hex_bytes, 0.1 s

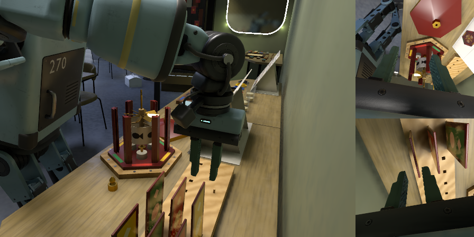R 60 259 396, 0 100 -1, -93 0 37, 24. L -65 148 1161, -17 91 -39, 91 -1 -41, 50. Base. Camera 468, 2 37 93, 100 -4 0

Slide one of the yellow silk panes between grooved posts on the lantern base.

7F381B8668118127E6C7A8008008008008008008AB800800800
